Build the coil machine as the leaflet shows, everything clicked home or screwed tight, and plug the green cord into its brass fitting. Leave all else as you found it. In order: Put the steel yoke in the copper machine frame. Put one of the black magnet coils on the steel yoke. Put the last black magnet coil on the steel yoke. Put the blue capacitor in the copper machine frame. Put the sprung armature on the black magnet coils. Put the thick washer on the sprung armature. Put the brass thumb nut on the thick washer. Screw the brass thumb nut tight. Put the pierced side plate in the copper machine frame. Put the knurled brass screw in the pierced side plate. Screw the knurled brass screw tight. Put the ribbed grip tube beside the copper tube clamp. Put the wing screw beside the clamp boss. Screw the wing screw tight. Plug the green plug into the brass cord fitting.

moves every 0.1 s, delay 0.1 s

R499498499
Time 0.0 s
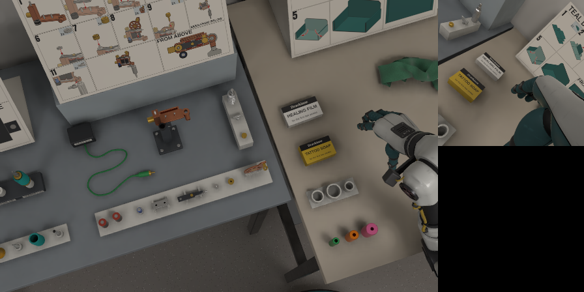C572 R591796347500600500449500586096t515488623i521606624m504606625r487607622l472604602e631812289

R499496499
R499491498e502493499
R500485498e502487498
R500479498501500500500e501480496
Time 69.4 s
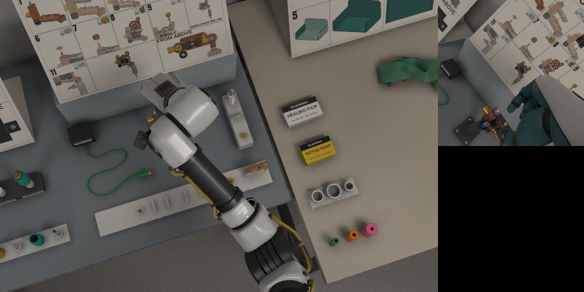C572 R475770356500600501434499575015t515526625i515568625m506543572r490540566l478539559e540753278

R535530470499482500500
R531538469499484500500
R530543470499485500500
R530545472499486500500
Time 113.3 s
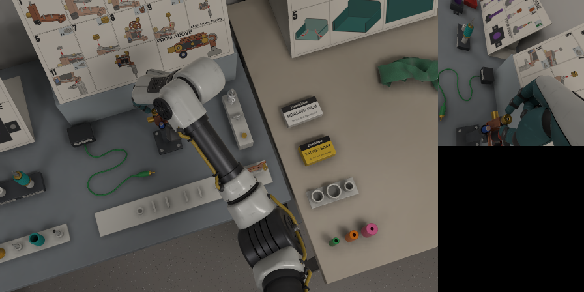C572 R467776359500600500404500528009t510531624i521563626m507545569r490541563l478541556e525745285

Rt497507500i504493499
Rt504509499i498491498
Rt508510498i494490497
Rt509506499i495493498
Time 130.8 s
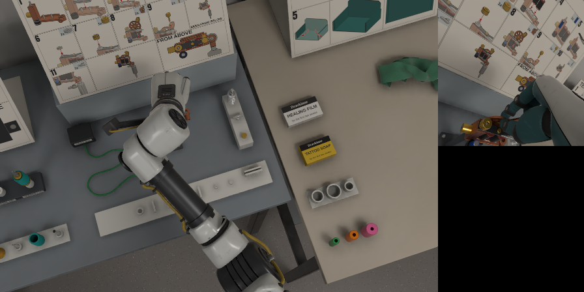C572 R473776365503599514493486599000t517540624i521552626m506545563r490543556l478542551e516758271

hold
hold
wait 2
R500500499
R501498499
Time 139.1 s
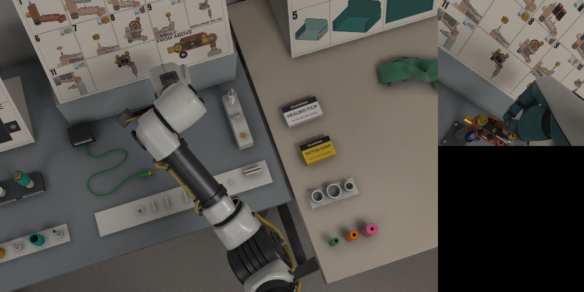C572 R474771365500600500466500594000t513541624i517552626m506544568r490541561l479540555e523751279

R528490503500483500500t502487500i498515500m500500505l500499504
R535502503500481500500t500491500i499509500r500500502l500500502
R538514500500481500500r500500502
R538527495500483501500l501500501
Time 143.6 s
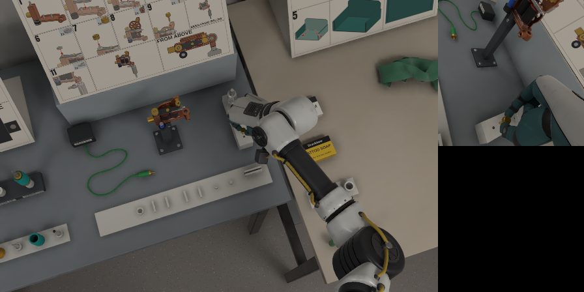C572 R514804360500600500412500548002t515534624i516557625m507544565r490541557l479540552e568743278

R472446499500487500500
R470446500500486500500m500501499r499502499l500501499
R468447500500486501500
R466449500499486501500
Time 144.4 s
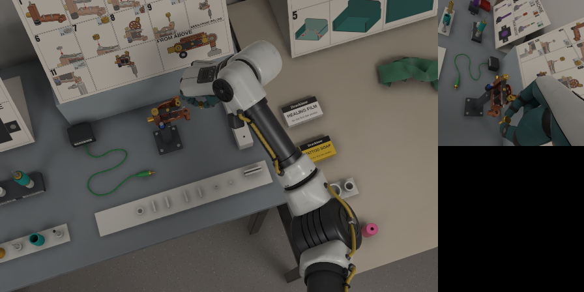C572 R487768362499600500401499513002t515534624i516557625m507545562r490543556l478542551e542737290

R473487503500491499500
R481497501500494500500
R490502500500496500500
hold
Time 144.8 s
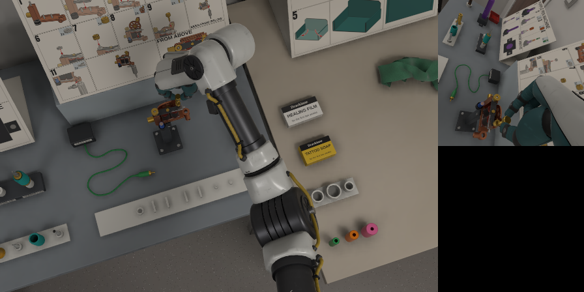C572 R479766363500600499400500503002t515534624i516557625m507545562r490543556l478542551e529734292

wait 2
R500498498
hold
R500500498
R501501498500500501500
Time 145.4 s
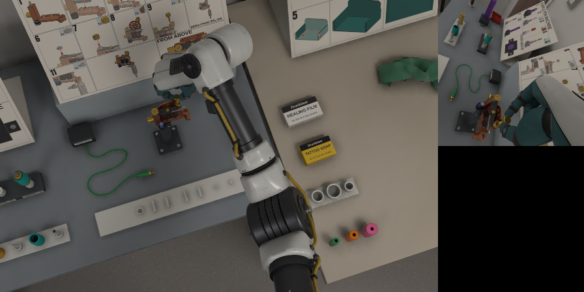C572 R479766363500600500400500502002t515534624i516557625m507545562r490543556l478542551e528734292

R501503498
R501503498
R500504497
R500504497
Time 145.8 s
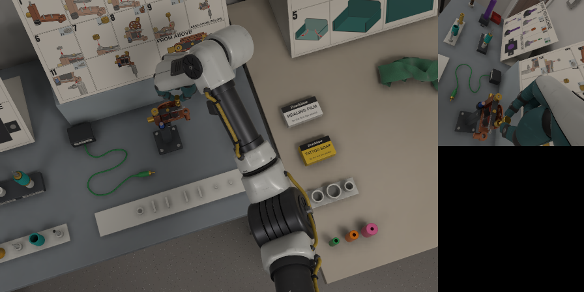C572 R479768363499600499400499502002t515534624i516557625m507545562r490543556l478542551e529734292

R500504498
R500504498
R500504498
hold
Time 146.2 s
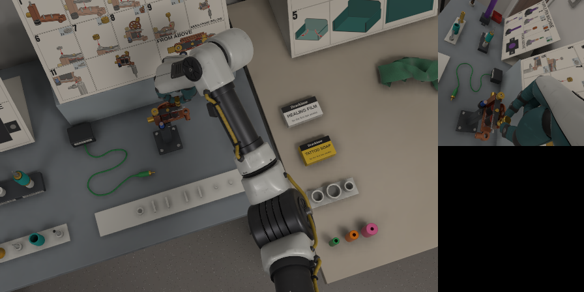C572 R479771363499600500400499502002t515534624i516557625m507545562r490543556l478542551e529735291

hold
R500499498t501509497i501491497
R500499498499500500500t500501499i500499499m500500502r500500501l500500501
Rt500495500i500505500r500499502l500499502
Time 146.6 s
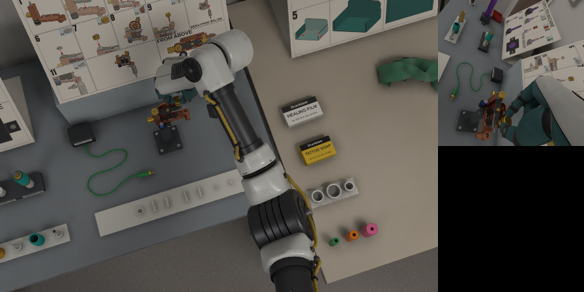C572 R479771363499600499400499502003t515533624i516557625m507545563r490543556l478542551e529735292

Rt498496500i503504500m500500503r500499503
Rt494498500i507502500l501499502
Rt490503500i509498500m500499502r500500502
Rt490505500i509495500m500499502l501500502
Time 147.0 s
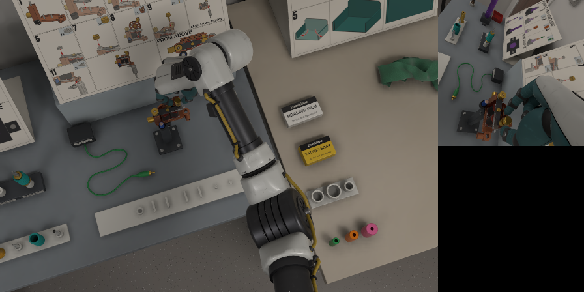C572 R479771363499600498400499502007t509531624i523560625m507545566r490542559l478540553e528735292

Rt495507500i505494500r500500501
Rt501508500i499492499r500500501
Rt507509499i495490498m500500501
Rt508509499i494490497r500500501
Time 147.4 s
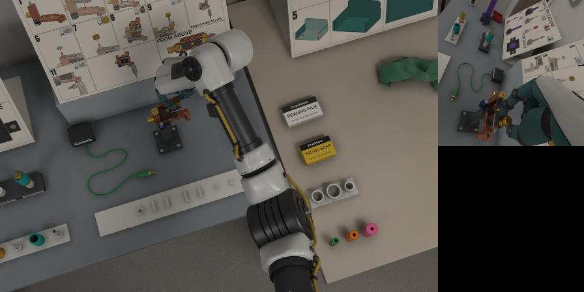C572 R479771363499600499400499502000t505538624i525552625m507544567r490542560l478541555e528735292

Rt508505499i496494498
Rt508505499i497495498l500500501
Rt509506498i497495497m500500501
Rt509507498
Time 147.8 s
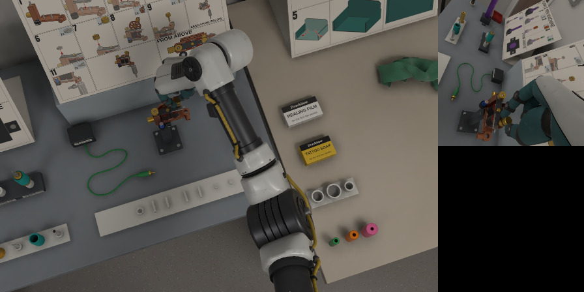C572 R479771363499600499400499502000t508536624i522554625m507544568r490542561l478541555e528735292

Rt509507498i497493497
Rt509508497i497492497
Rt508509497i497492497
hold
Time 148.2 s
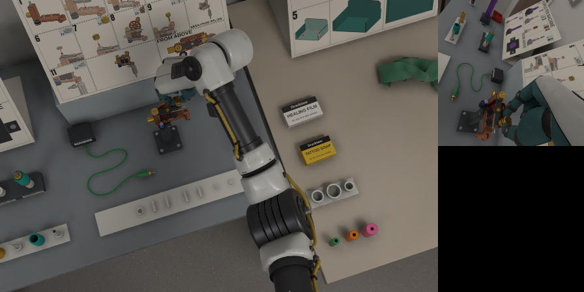C572 R479771363499600499400499502002t513534624i518556626m507544569r490542561l478541555e528735292

Rt506510497
Rt503499500i499502500r500499501
Rt502496500i499505500
Rt500496499
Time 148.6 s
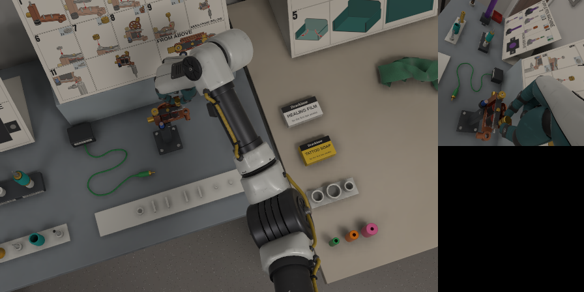C572 R479771363499600499400499502005t515532625i516559626m507544569r490541562l478541556e528735292

Rt496498499i504503499
Rt490501500i508499500
Rt489505500i511496500
Rt492507500i508494500
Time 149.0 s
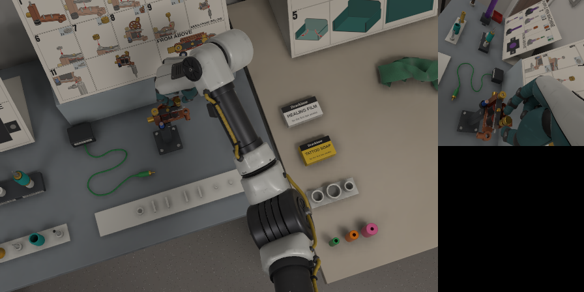C572 R479771363499600499400499502006t507531624i524560625m507544569r490541562l478541556e528735292

Rt499508500i502493499
Rt505509499i497491498
Rt508509498i494490497
Rt509505499i496494498
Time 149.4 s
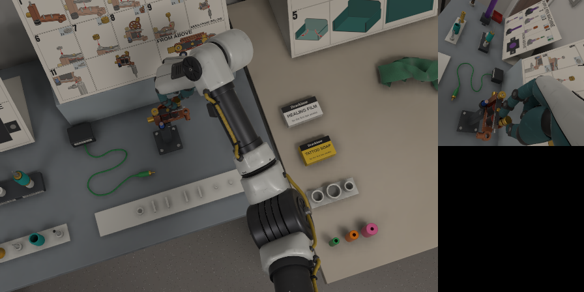C572 R479771363499600499400499502000t506539624i525552625m507544569r490541562l478541556e528735292

hold
Ri497495498
Rt508506498
Rt509507498i496494497
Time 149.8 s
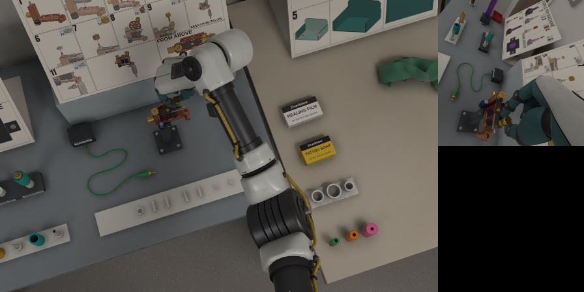C572 R479771363499600499400499502000t508536624i522554625m507544569r490541562l478541556e528735292

Rt509508497i496493497
Rt509509497
Ri498492497
Rt507510497
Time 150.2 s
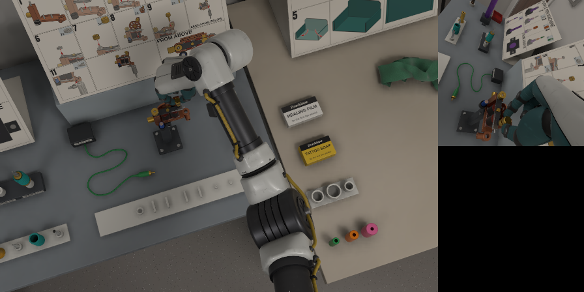C572 R479771363499600499400499502002t513534624i517556625m507544569r490541562l478541556e528735292

Rt503500500i499501500
Rt502497500i499504500
Rt501496500i499505500
Rt498497499i502503499
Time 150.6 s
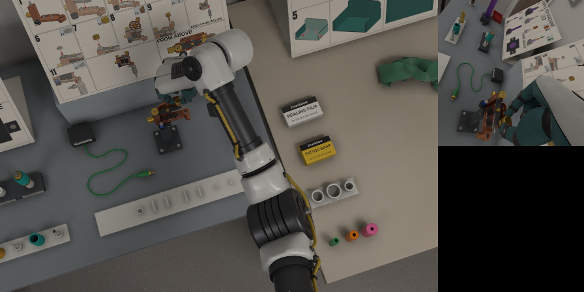C572 R479771363499600499400499502006t516531624i516560625m507544569r490541562l478541556e528735292

Rt493500500i507501500
Rt489504500i510497500
Rt489506500i509495500
Rt495507499i504493499
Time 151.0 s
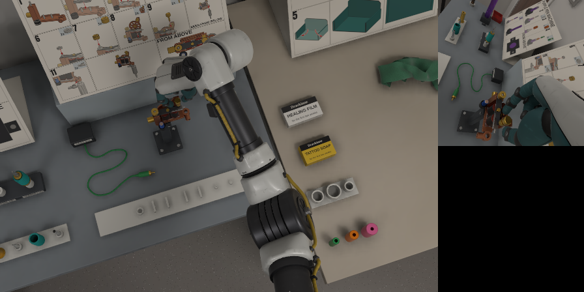C572 R479771363499600499400499502004t505533624i526558625m507544569r490541562l478541556e528735292

Rt503508499i499492498
Rt508509499i495490498
Rt509506500
hold
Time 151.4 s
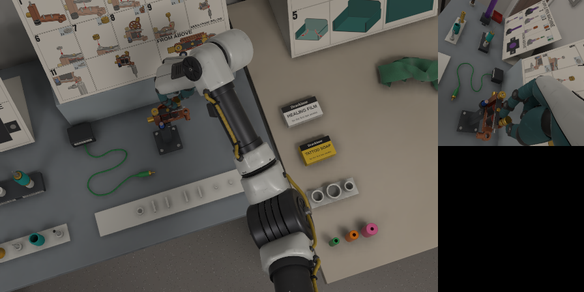C572 R479771363499600499400499502000t506538624i524552625m507544569r490541562l478541556e528735292

Rt508505499i497495498
Rt509506498i497495497
Ri496494497
Rt509507497
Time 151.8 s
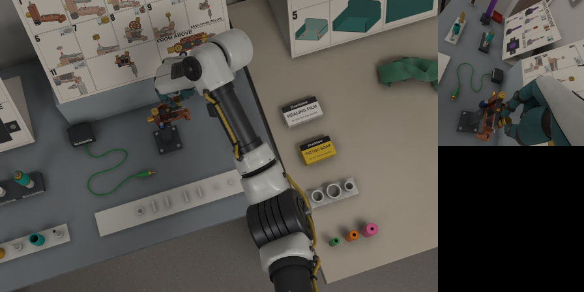C572 R479771363499600499400499502000t508536624i522554625m507544569r490541562l478541556e528735292

Rt509508497i496493497
Rt508509497
Rt508510497
Rt504500500i499501500
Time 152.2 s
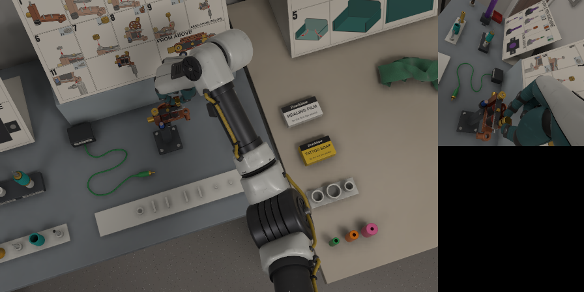C572 R479771363499600499400499502002t513534624i517556625m507544569r490541562l478541556e528735292

Rt503498500i499503500
Rt502496500i499505500
Rt499497499i500504499
Rt494499500i505502500
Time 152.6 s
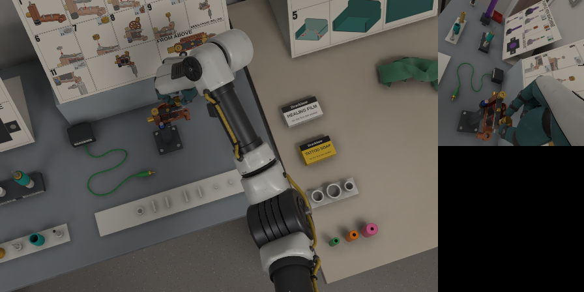C572 R479771363499600499400499502007t516530624i516561625m507544569r490541562l478541556e528735292

Rt490502500i509498500
Rt488505500i510495500
Rt493506500i507494500
Rt500508499i501493499
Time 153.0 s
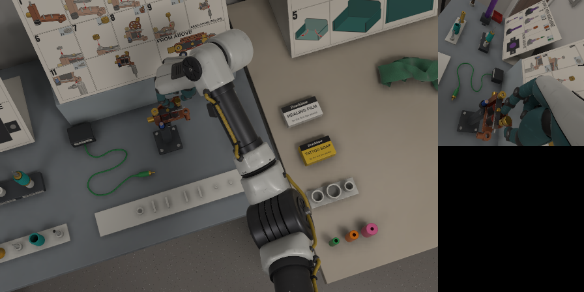C572 R479771363499600499400499502002t503534624i527557625m507544569r490541562l478541556e528735292

Rt506509499i496491498
Rt508510498i494490497
Rt508505499i496494498
Rt508505499
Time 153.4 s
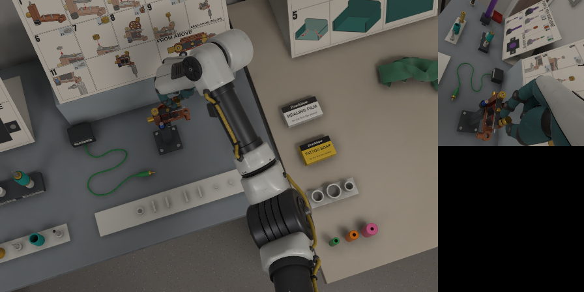C572 R479771363499600499400499502000t506538624i524553625m507544569r490541562l478541556e528735292

Ri497494498
Rt509506498i497494497
Rt509507498i496494497
Rt510508497
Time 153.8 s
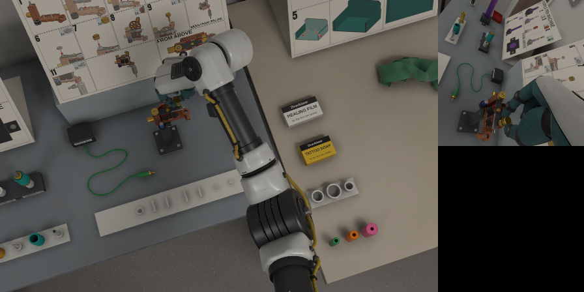C572 R479771363499600499400499502000t509535624i521555625m507544569r490541562l478541556e528735292

Ri497492497
hold
Rt506510497
Rt503499500i499502500
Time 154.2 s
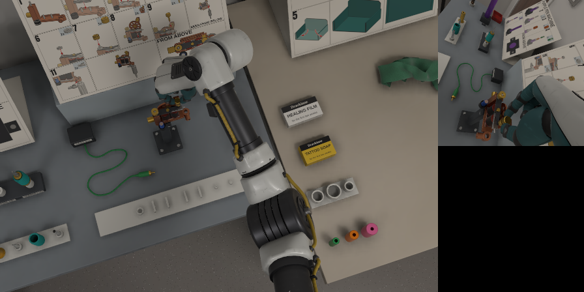C572 R479771363499600499400499502002t514534624i517557626m507544569r490541562l478541556e528735292

Rt502496500i499505500
hold
Rt497498500i503503500
Rt492501500i508499500
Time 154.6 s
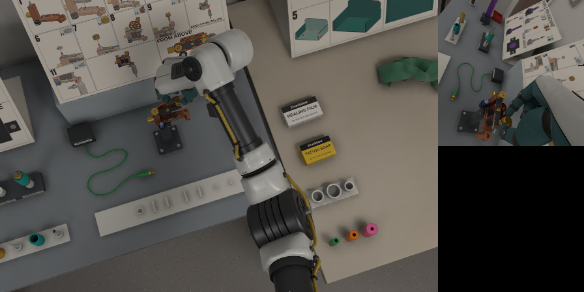C572 R479771363499600499400499502008t515530624i516561626m507544569r490541562l478541556e528735292

Rt488504500i510496500
Rt490506499i509494499
Rt497507499i503494499
Rt504509499i497492498
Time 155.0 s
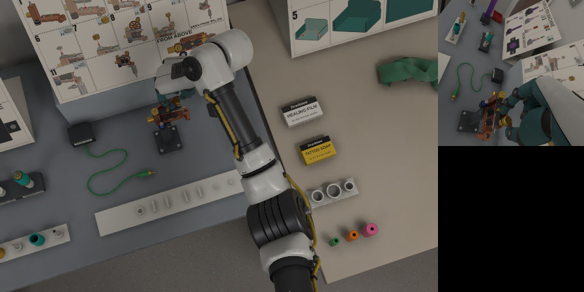C572 R479771363499600499400499502000t503535624i528555625m507544569r490541562l478541556e528735292

Rt508510499i494490498
Rt509506500i496493499
Ri497494498
Rt508505499
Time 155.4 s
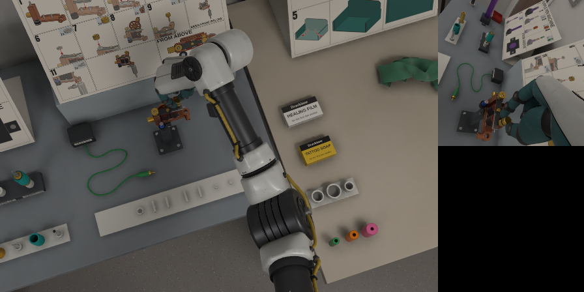C572 R479771363499600499400499502000t507537624i524553626m507544569r490541562l478541556e528735292

Rt509506498i497494497
Ri496494496
Rt509507497
Rt509508497i497492497
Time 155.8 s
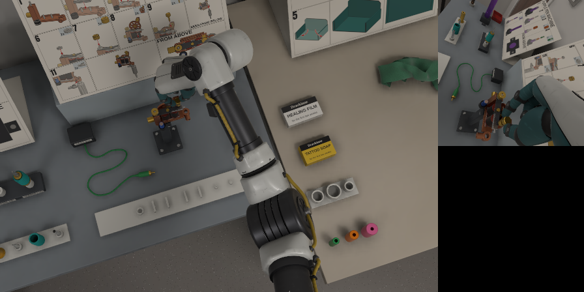C572 R479771363499600499400499502000t510535624i520556625m507544569r490541562l478541556e528735292

Rt508509497i498492497
hold
Rt503500500i498501500
Rt503497500i499503500
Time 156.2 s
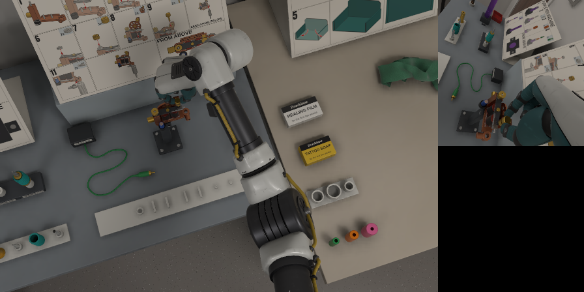C572 R479771363499600499400499502002t514534624i516557625m507544569r490541562l478541556e528735292

Rt502496500i499505500
Rt499497499i501503499
Rt494499500i506501500
Rt489503500i510497500
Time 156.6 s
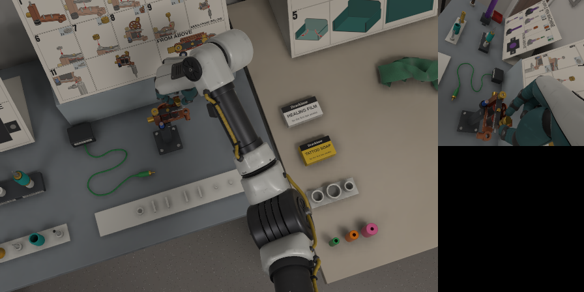C572 R479771363499600499400499502008t513530624i518561625m507544569r490541562l478541556e528735292

Rt489506500i510495500
Rt494507500i505494500
Rt501508499i499493499
Rt507509499i495490498
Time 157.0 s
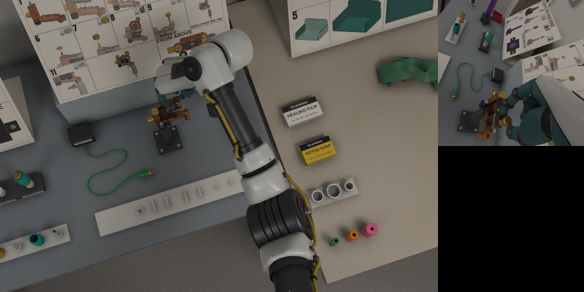C572 R479771363499600499400499502000t504537624i526554625m507544569r490541562l478541556e528735292

Rt508509498i495490497
Rt509505499i497494498
hold
Rt509505499i497495497
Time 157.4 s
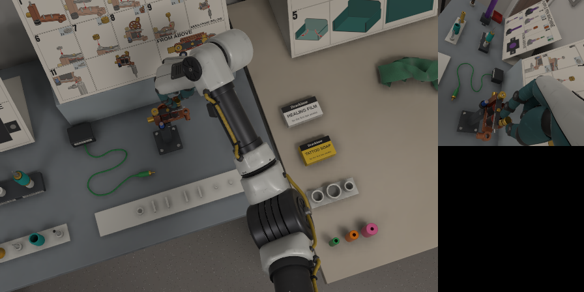C572 R479771363499600499400499502000t507537624i524553625m507544569r490541562l478541556e528735292

Rt509506498
Rt509507498i496494497
Rt509508497i496493497
Rt509509497
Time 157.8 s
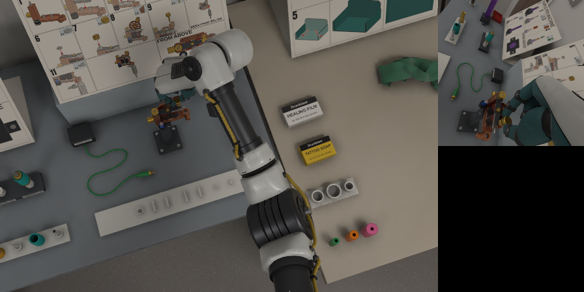C572 R479771363499600499400499502000t510535624i519556625m507544569r490541562l478541556e528735292

hold
Ri500491497
Rt503498500i499502500
Rt502495500i499505500
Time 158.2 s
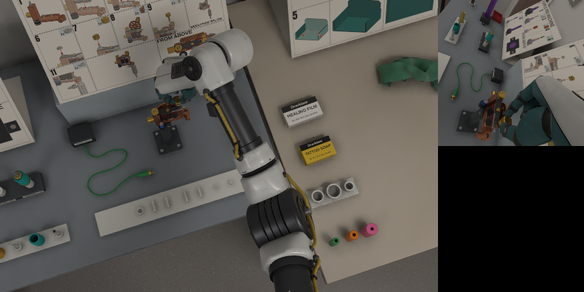C572 R479771363499600499400499502003t515533624i516557625m507544569r490541562l478541556e528735292

Rt501496500
Rt496498500i504503500
Rt490502500i508499500
Rt488505500i511495500
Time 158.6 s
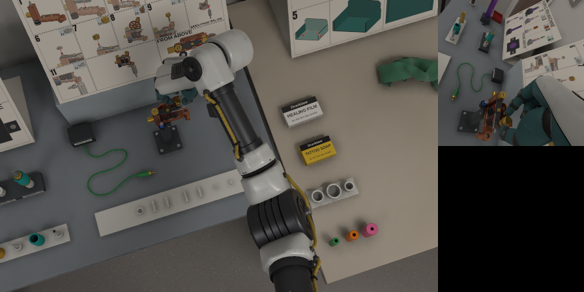C572 R479771363499600499400499502008t512530624i520561625m507544569r490541562l478541556e528735292

Rt491507499i507494499
Rt498507499i502493499
Rt505509499i497491498
Rt509509499i495490498
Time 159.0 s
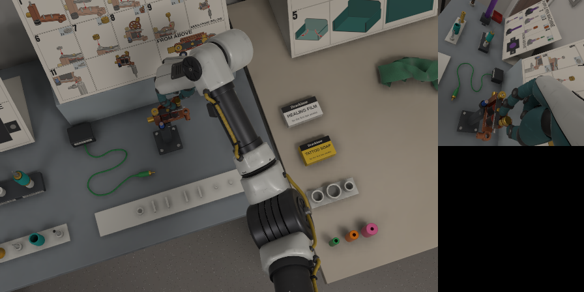C572 R479771363499600499400499502000t505538624i526553625m507544569r490541562l478541556e528735292

Rt509505499i496494498
hold
R500499498t509505499i497495497
Ri497494497
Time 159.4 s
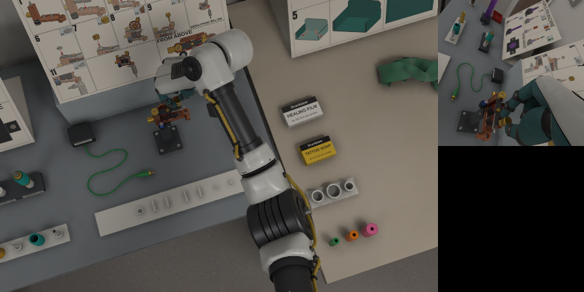C572 R479771363499600499400499502000t507537624i523553625m507544569r490541562l478541556e528735292

Rt509507498i496494497
Rt509507497i496493497
Rt509508497i496493497
Rt508509497i498492497
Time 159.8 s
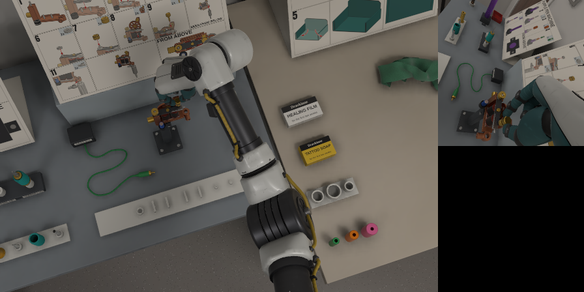C572 R479771363499600499400499502001t511534624i518556625m507544569r490541562l478541556e528735292

R501498498t507510497
Rt503500500i499502500
Rt502497500i499504500
Rt501496500i499505500
